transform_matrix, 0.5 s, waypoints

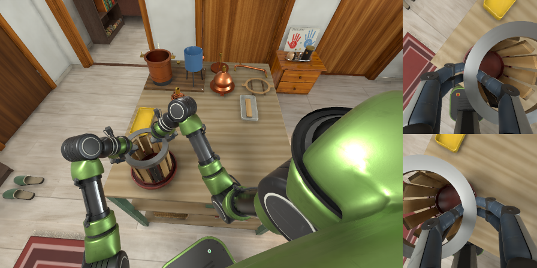R 560 -143 965, 34 -2 -94, -4 -100 1, 13, tips 0 -14 144, 12 16 145, -12 16 145. L 566 21 965, 34 0 -94, -3 -100 -1, 14, tips 0 15 144, 12 -15 146, -12 -15 146. Base. Head -32 53. Camera 98 -40 1593, 51 -32 -80, -53 -85 0
right matrix: 0.939 -0.036 0.342 0.560 -0.030 -0.999 -0.021 -0.143 0.342 0.009 -0.940 0.965; gripper: 0.013; thumb: 0.000 -0.014 0.144; index: 0.012 0.016 0.145; middle: -0.012 0.016 0.145
left matrix: 0.940 -0.033 0.339 0.566 -0.034 -0.999 -0.004 0.021 0.339 -0.008 -0.941 0.965; gripper: 0.014; thumb: 0.000 0.015 0.144; index: 0.012 -0.015 0.146; middle: -0.012 -0.015 0.146
base: 0.000 0.000 0.000
head: -0.557 0.924

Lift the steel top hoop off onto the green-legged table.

right matrix: 0.916 -0.218 0.336 0.520 -0.206 -0.976 -0.072 -0.218 0.344 -0.003 -0.939 0.978; gripper: 0.000; thumb: 0.000 0.001 0.137; index: 0.012 0.004 0.141; middle: -0.012 0.003 0.141
left matrix: 0.918 -0.217 0.331 0.556 -0.205 -0.976 -0.073 -0.059 0.339 0.000 -0.941 0.976; gripper: 0.000; thumb: 0.000 0.000 0.137; index: 0.012 -0.001 0.141; middle: -0.012 -0.002 0.141
base: 0.001 0.000 0.000
head: -0.544 0.926
